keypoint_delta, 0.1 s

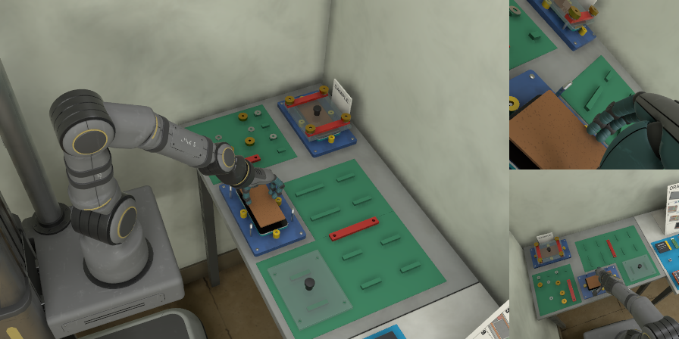R 12 1064 862, 0 100 0, 91 0 41, 47, tips 13 10 105, 18 68 105, 4 70 105. Base. Camera 1923, 0 75 66, 100 0 0

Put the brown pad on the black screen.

R501501501514500507487500494t501511499i500495499m500495500
